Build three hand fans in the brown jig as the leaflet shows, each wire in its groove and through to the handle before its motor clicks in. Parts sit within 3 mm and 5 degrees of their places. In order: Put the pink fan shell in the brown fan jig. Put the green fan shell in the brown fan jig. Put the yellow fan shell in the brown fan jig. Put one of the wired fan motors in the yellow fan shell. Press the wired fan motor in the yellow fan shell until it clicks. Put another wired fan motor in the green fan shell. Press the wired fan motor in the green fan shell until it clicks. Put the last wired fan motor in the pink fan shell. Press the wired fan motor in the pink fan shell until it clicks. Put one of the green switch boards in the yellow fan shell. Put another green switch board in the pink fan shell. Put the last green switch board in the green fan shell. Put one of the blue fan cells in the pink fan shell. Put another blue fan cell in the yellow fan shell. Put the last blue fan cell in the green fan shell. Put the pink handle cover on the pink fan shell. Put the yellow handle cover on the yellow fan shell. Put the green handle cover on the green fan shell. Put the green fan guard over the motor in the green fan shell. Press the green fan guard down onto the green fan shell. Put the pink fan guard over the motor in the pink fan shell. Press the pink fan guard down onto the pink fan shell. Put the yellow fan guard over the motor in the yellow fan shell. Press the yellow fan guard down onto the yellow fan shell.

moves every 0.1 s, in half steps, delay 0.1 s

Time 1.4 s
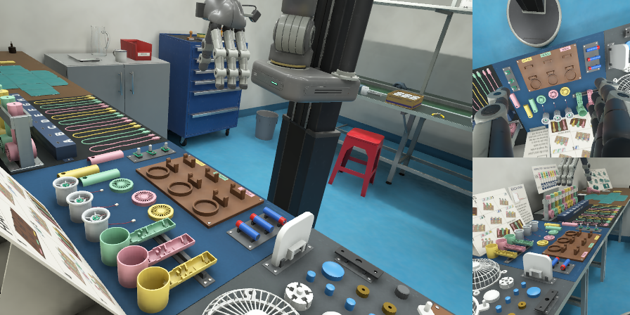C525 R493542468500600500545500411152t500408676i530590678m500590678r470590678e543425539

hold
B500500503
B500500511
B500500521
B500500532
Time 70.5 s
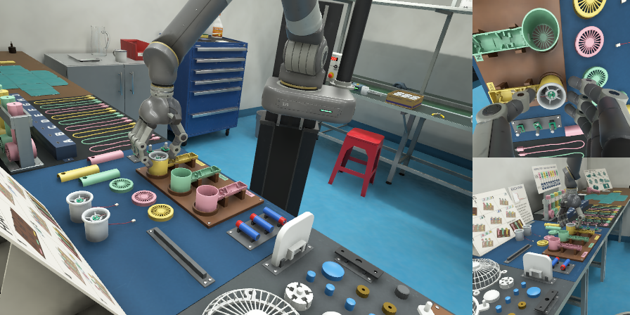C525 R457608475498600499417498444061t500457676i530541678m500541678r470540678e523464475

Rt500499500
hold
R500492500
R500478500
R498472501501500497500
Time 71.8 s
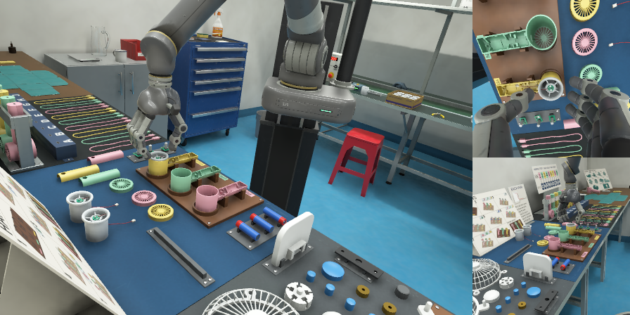C525 R457602475500600500417500444063t500456676i530542678m500542678r470541678e526462476

Rt500512500i500488500m500488500
Rt500512500i500487500m500488500r500488500
Rt500505499i500497500m500498500r500498500
Rt500516495i500492498m500492498r500492498
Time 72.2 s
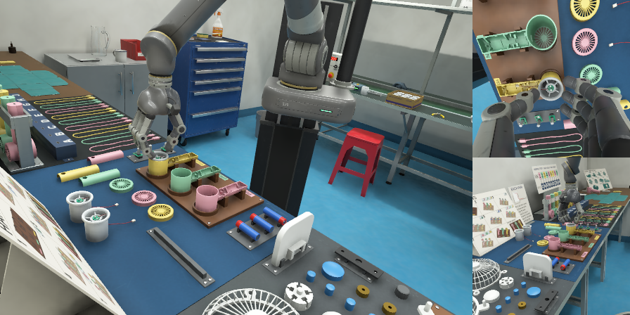C525 R457602475500600500417500444039t500467676i530529678m500529678r470529678e526462476

Rt500503499i500498499m500499500r500499500
Rt500515496i500491498m500492498r500492498
Rt500497502i500500501m500499501r500500501
Rt500506499i500496500m500496500r500496500
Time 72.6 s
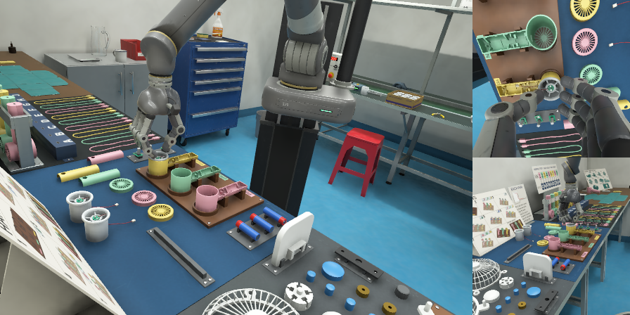C525 R457602475500600500417500444025t500477673i530524677m500525677r470524677e526462476

Rt500494502i500503501m500502501r500502501
Rt500496502
Rt500495502
hold
hold
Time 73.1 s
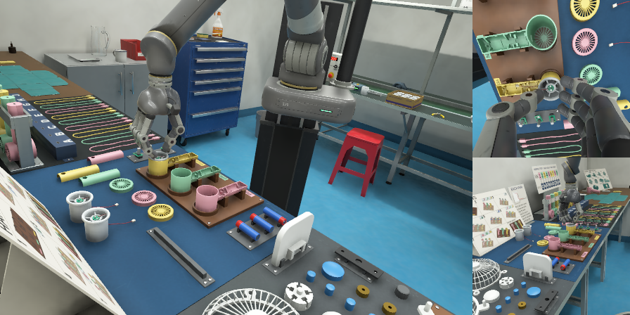C525 R457602475500600500417500444029t500473676i530525678m500525678r470525678e526462476

R500508500
R500516500
R499518498
R500518500
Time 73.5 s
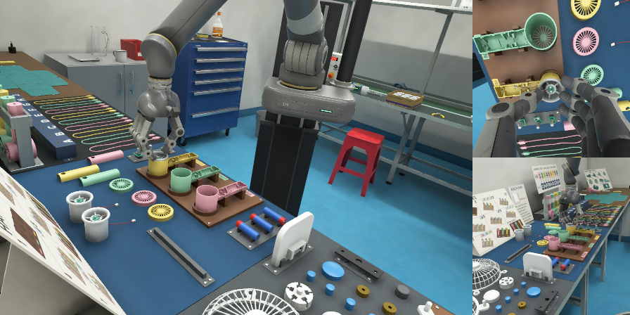C525 R457603475500600500417499444029t500473676i530525678m500525677r470525678e525463475

R503524501
R502528499m500501502
R502528499m500502503
R502526499t500503499i500499500m500503502r500499500
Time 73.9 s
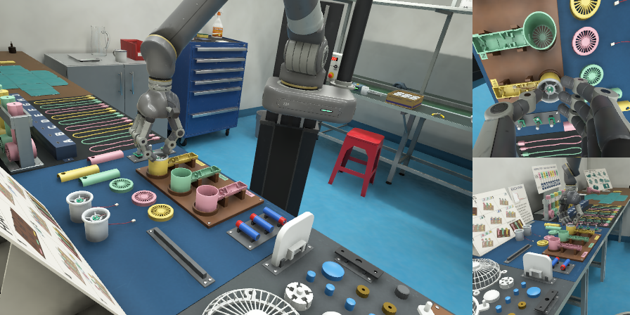C525 R456604475499600499417499444029t500471676i530525678m500524676r470525678e524463475

R503512501t500509498i500496499m500500501r500497499e500510491
R503498501t500514496i500494499m500498501r500494499
R502484499t500515495i500493498m500496500r500493498
R500476500t500510497i500496499m500497500r500496499
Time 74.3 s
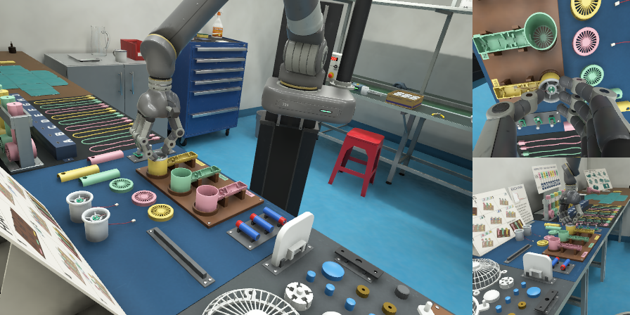C525 R457604475500600500417500444026t500475675i530523677m500524676r470523677e525463475

R500482500t500491503i500505501m500503501r500505501
Rm500504502
Rr500506502
R500500500
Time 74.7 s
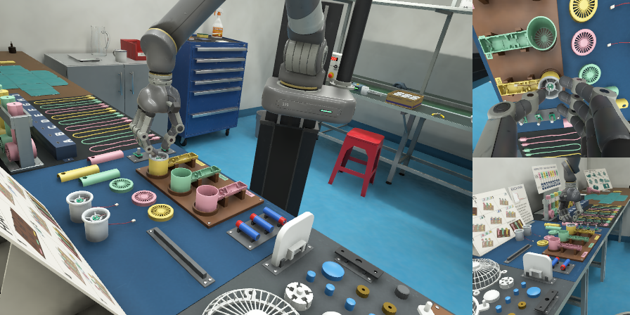C525 R457600475500600500417500444026t500476675i530524678m500525678r470524677e527461476

Rt500498500
hold
hold
hold
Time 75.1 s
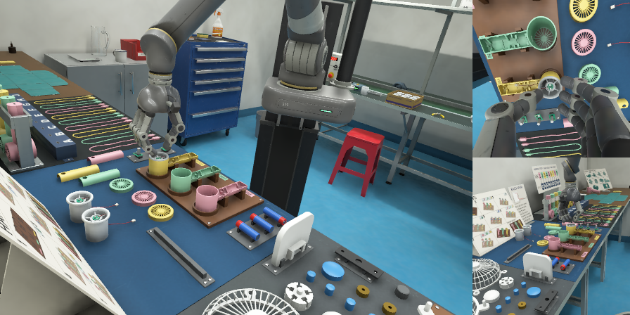C525 R457600475500600500417500444030t500472676i530525678m500525678r470526678e527461476

hold
hold
hold
hold
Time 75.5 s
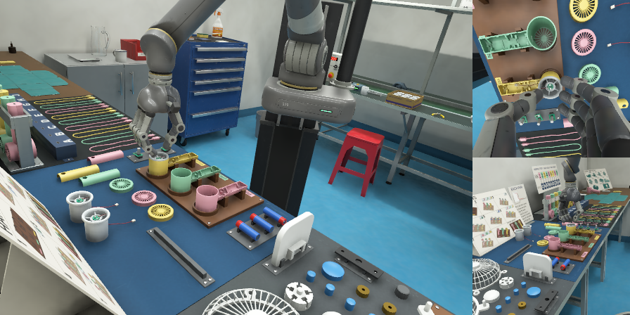C525 R457600475500600500417500444030t500472675i530525678m500525678r470526678e527461476

hold
hold
R489500481500498500500t500497500i500503500m500503500r500503500
R479498459500496500500t500489500i500512500m500511500r500511500
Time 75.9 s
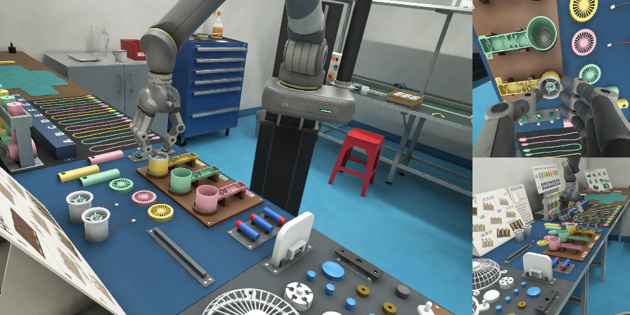C525 R456600475500600500417500444030t500472675i530525678m500525678r470526678e527461476

R466498436500494500500t500481500i500520500m500520500r500519500
R457498421500492500500t500482500i500518500r500518500
R451500413500492500500
R451500408500492500500
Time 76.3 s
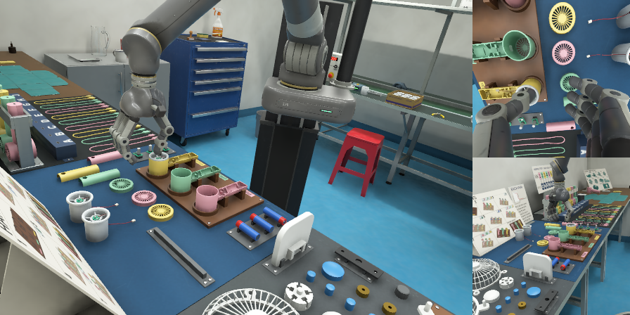C525 R448600460500600500420500440064t500456676i530543678m500543678r470543678e525467471

R451500408500492500500m500502500e478552466
R450498411498492501500e475554470
R449500409498490501500e470556474
R449500409498490501500e466560478
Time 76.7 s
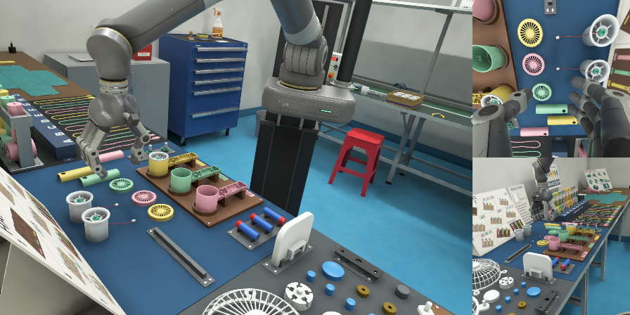C525 R438600442501600501424501435070t500452676i530546678m500545678r470546678e519479463

R453500414498492501500
R457500421496494502500
R468500440496494502500
R478500462
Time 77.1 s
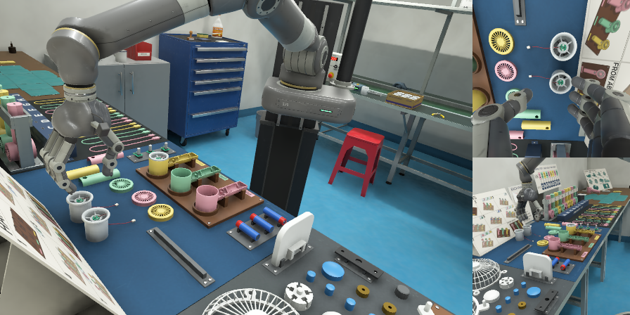C525 R427600421501600501428501430070t500452676i530546678m500546678r470546678e511493459

R489500481498498501500
hold
hold
hold
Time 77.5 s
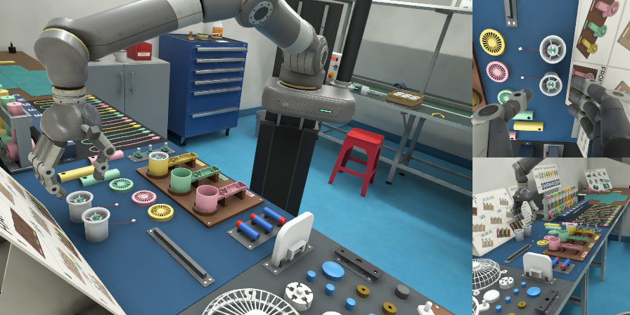C525 R425600417501600500429501429070t500452676i530546678m500546678r470546678e508498459

hold
R500514500
R500528500
R500538500
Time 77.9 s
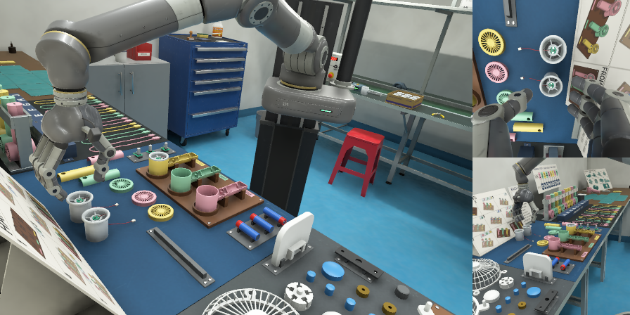C525 R425602417500600500429500429070t500452676i530546678m500546678r470546678e508499459

R500540500499500503500
R501534502
R502522499
R502512499
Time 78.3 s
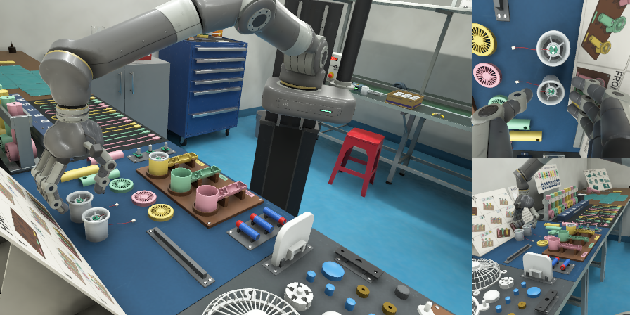C525 R425610417499600500429499429070t500452676i530546678m500546678r470546678e507502458

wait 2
R500500500
Rt500504500i500496500m500496500r500496500
Rt500512500i500488500m500488500r500488500
Rt500504500i500498500m500498500r500498500
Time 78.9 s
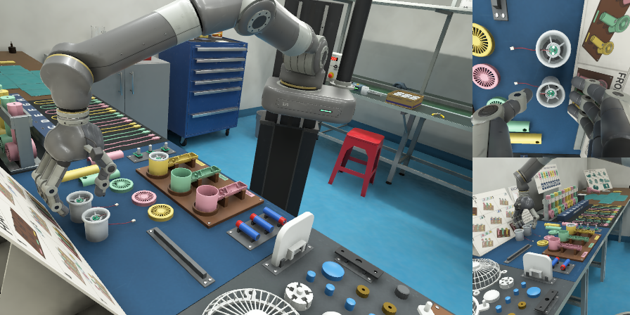C525 R425611417499600500429499429070t500452676i530546678m500546678r470546678e507503457

Rt500502500i500498500m500498500r500498500
Rt500505500i500495500m500495500r500495500
Rt500505500i500495500m500495500r500495500
Rm500495500r500495500
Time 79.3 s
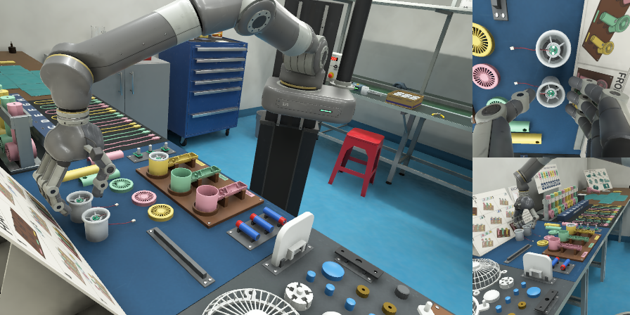C525 R425611417499600500429499429058t500458676i530540678m500540678r470540678e507503457

Rt500502500i500499500m500499500r500499500
Rt500507499i500497500m500495499r500497499
Rt500513497i500494499m500492498r500494498
R501498502501500497500t500515496m500491497r500493498
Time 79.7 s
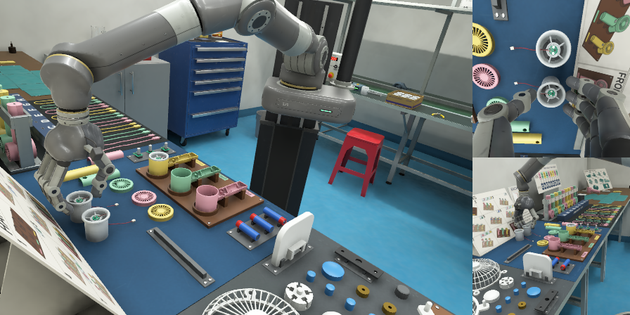C525 R425611417499600500429499429053t500461676i530536678m500537679r470536678e507503457

R504484505505500496500t500515496i500493498m500487497r500493498
R509468509507500492500t500511497i500496499r500495499
R511456510510500489500t500508499i500498500m500487499r500498501
R510454513512502488500t500505500i500501501m500488499r500501501
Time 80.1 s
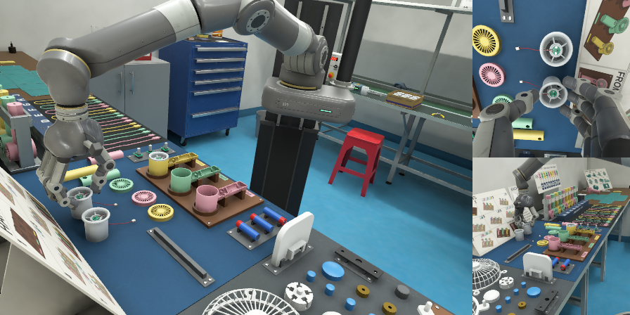C525 R426607418503600503430504429051t500466675i530528676m500540678r470528676e506502458

R509456514512506488500t500503500i500502501m500489499r500503501
R509460515512512488500t500502500i500503501m500490499r500503501
R507472515508522490500t500501500i500503501m500492499r500503501
R501484513506530493500r500503501
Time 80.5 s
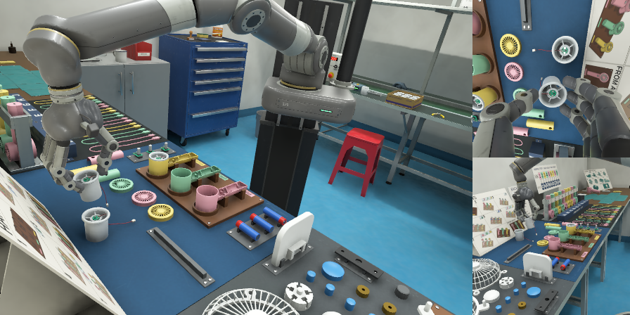C525 R428597421512599511427516433052t500464676i530530677m500539679r470529677e504503460

R497490512503534497500t500501499i500503500
R499492512501536497500t500501500m500494499r500502500e496502502
R499492512501536497500
R498492510503536497500t500503500m500493499
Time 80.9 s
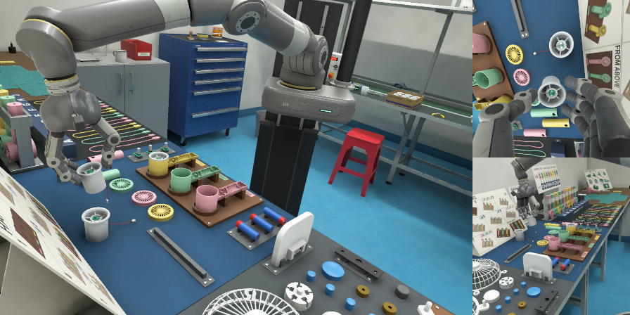C525 R428595424518598509413520454052t500462676i530533678m500538679r470532678e502504461

R497492512501536497500t500506499i500498500r500499500
R499494512500536496500t500508498m500492498r500498499
R499492512500536496500
R497492512501534497500
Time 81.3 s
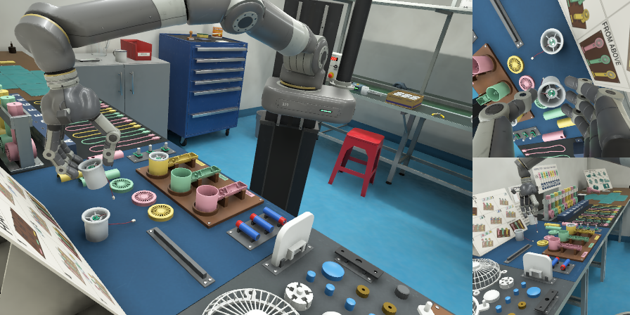C525 R428593426522597505405523481052t500462676i530532678m500537679r470532678e501503462

R500492513499534498500t500505499m500493499
R501494511499530498500t500504500r500501501
R499496507500518500500t500503500i500501500
R501500502500506500500m500493499
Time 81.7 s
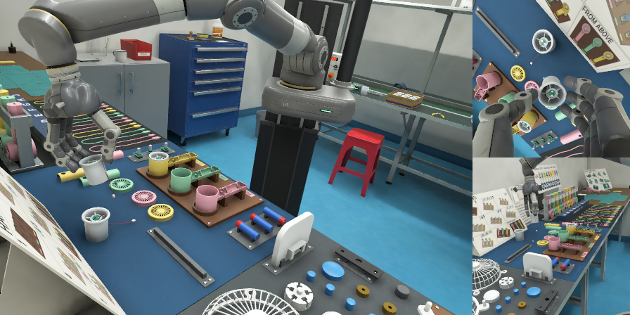C525 R428592429524597499403524503052t500463676i530531678m500538679r470531677e501501463

R511502499501500502500t500503499
R519504498502500508500t500503499i500501500m500494499r500501500
R522504496501500522500t500502499e571464467
R521502497503500534500
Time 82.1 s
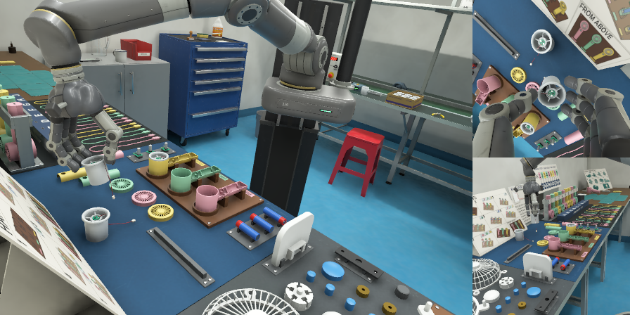C525 R430592429522598498403522509052t500462676i530532678m500538679r470532678e505498461

R519500498504500538500t500505499m500492498r500499500
R518500501504500538500t500508498i500498499m500491498r500498499
R518504501505498540500t500510498i500497499m500491498r500496499
R519504498505498540500t500510498
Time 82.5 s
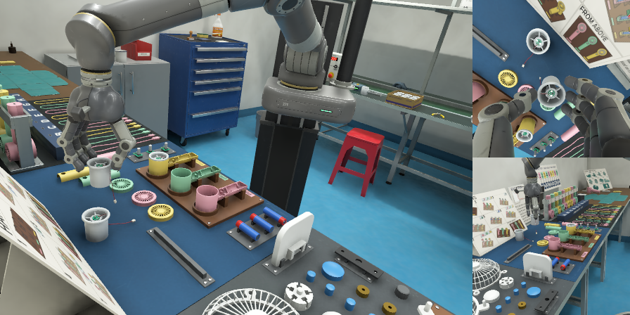C525 R433593429496600500401496509052t500462676i530532678m500537678r470532678e526489453

R519506498503500540500i500498500m500490498
R515508500504500538500t500507499m500491498e597516472
R511508499504500533500t500505499i500501500m500492498r500501500
R508508498503500530500t500503500i500502501m500493499r500502501
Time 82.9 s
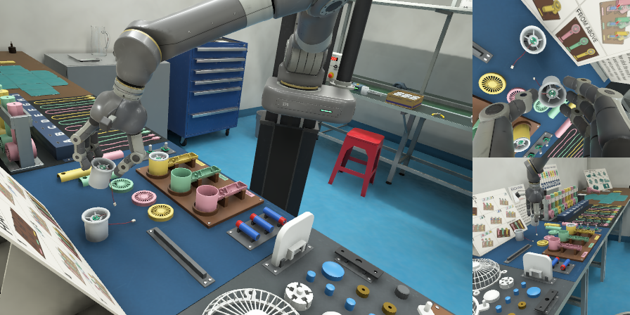C525 R436594428467594503406467508051t500464676i530530677m500538678r470529677e547489448

R498510501501500526500t500502500r500503501
R487510501502500523500i500502501m500493499
R474514501504500522500m500494499
R466518503503500521500t500502499i500501500
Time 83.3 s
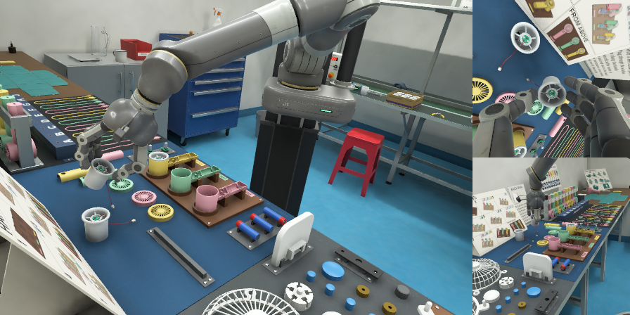C525 R436596429449586504414449508052t500463676i530532678m500538678r470531678e558494444

R470518503500500515500i500501500r500501500
R478518501501500511500
R494520501t500505499m500493499
R506522499t500508499i500498500m500492499r500498500
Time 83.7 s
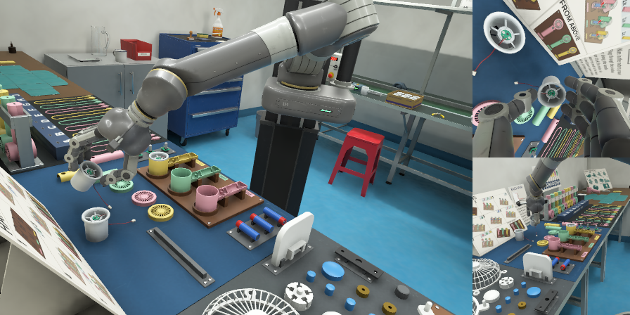C525 R429600429439579506421439507052t500462676i530533678m500537678r470532678e559502441

R513522500t500511498i500496499m500490498r500496499
R517524499
R519520498t500507498i500498499m500491498r500498499
R515514500t500505499i500501500m500492499r500501500
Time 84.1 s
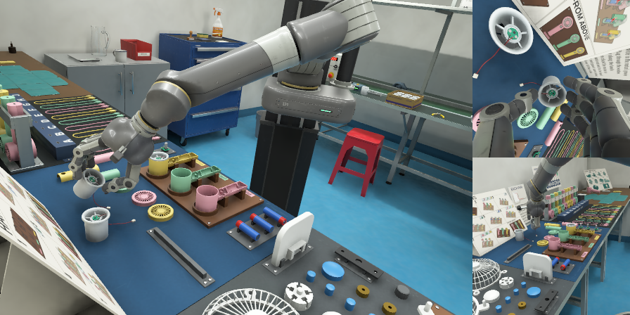C525 R431605429439579506421439507051t500464676i530530677m500538679r470530677e560505440

R509508500t500503500i500502501m500493499r500502501
R503500501t500502500i500503501r500503501
R502488499499500494500t500502500m500493499
R502474499498500486500t500502500i500502500m500494499r500502500
